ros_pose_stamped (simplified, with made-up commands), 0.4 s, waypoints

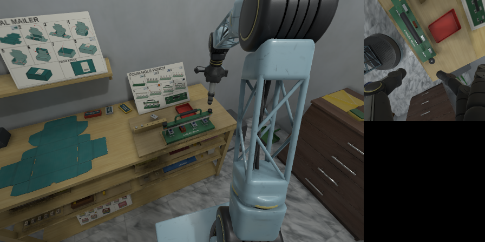R 700 -164 1089, 0 0 -100, 90 -44 0, 75, tips 0 -58 176, 30 123 158, 0 41 178, -30 123 158. Camera 19 183 1635, 68 -18 -71, -25 -97 0
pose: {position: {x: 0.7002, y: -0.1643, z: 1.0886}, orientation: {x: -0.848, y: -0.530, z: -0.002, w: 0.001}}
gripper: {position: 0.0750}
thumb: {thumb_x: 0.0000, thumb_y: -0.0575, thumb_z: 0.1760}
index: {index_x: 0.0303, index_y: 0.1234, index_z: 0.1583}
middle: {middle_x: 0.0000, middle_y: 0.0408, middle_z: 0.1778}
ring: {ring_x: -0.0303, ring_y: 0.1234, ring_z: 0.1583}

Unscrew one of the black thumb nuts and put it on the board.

pose: {position: {x: 0.7209, y: -0.1802, z: 1.0820}, orientation: {x: -0.971, y: -0.240, z: -0.003, w: 0.000}}
gripper: {position: 0.0502}
thumb: {thumb_x: 0.0000, thumb_y: -0.0410, thumb_z: 0.1760}
index: {index_x: 0.0303, index_y: 0.1250, index_z: 0.1571}
middle: {middle_x: 0.0000, middle_y: 0.0298, middle_z: 0.1778}
ring: {ring_x: -0.0303, ring_y: 0.1250, ring_z: 0.1571}
